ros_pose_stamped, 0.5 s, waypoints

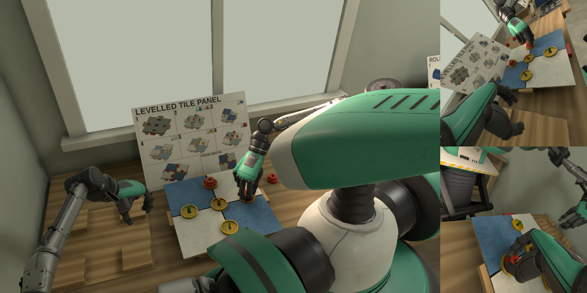R 403 -91 81, -2 1 -100, -37 93 2, 12, tips 17 31 123, 22 53 123, 6 64 125, -10 43 56, -22 41 51. L 475 250 130, 1 1 -100, -36 93 0, 42, tips 15 -18 125, 23 -75 126, 7 -75 125, -10 -40 66, -21 -40 59. Base. Camera -136 375 798, 67 -44 -60, -55 -84 0
right_pose: {position: {x: 0.4027, y: -0.0908, z: 0.0806}, orientation: {x: 0.190, y: -0.982, z: -0.009, w: 0.011}}
right_gripper: {position: 0.0124}
right_thumb: {thumb_x: 0.0169, thumb_y: 0.0313, thumb_z: 0.1234}
right_index: {index_x: 0.0222, index_y: 0.0534, index_z: 0.1229}
right_middle: {middle_x: 0.0059, middle_y: 0.0640, middle_z: 0.1255}
right_ring: {ring_x: -0.0104, ring_y: 0.0427, ring_z: 0.0564}
right_little: {little_x: -0.0216, little_y: 0.0414, little_z: 0.0514}
left_pose: {position: {x: 0.4750, y: 0.2500, z: 0.1301}, orientation: {x: -0.181, y: 0.984, z: 0.002, w: 0.005}}
left_gripper: {position: 0.0423}
left_thumb: {thumb_x: 0.0152, thumb_y: -0.0180, thumb_z: 0.1247}
left_index: {index_x: 0.0235, index_y: -0.0752, index_z: 0.1257}
left_middle: {middle_x: 0.0066, middle_y: -0.0753, middle_z: 0.1253}
left_ring: {ring_x: -0.0102, ring_y: -0.0400, ring_z: 0.0657}
left_little: {little_x: -0.0212, little_y: -0.0395, little_z: 0.0591}
base: {forward: 0.0000, left: 0.0000, turn_left: 0.000}

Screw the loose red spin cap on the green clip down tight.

right_pose: {position: {x: 0.4106, y: -0.0916, z: 0.0863}, orientation: {x: 0.302, y: -0.953, z: 0.000, w: 0.000}}
right_gripper: {position: 0.0165}
right_thumb: {thumb_x: 0.0173, thumb_y: 0.0287, thumb_z: 0.1234}
right_index: {index_x: 0.0226, index_y: 0.0561, index_z: 0.1229}
right_middle: {middle_x: 0.0058, middle_y: 0.0662, middle_z: 0.1253}
right_ring: {ring_x: -0.0107, ring_y: 0.0431, ring_z: 0.0567}
right_little: {little_x: -0.0211, little_y: 0.0413, little_z: 0.0514}
left_pose: {position: {x: 0.4757, y: 0.2502, z: 0.1296}, orientation: {x: -0.181, y: 0.984, z: 0.002, w: 0.005}}
left_gripper: {position: 0.0422}
left_thumb: {thumb_x: 0.0156, thumb_y: -0.0181, thumb_z: 0.1247}
left_index: {index_x: 0.0234, index_y: -0.0752, index_z: 0.1257}
left_middle: {middle_x: 0.0061, middle_y: -0.0756, middle_z: 0.1251}
left_ring: {ring_x: -0.0102, ring_y: -0.0399, ring_z: 0.0656}
left_little: {little_x: -0.0216, little_y: -0.0397, little_z: 0.0583}
base: {forward: 0.0000, left: 0.0001, turn_left: 0.000}
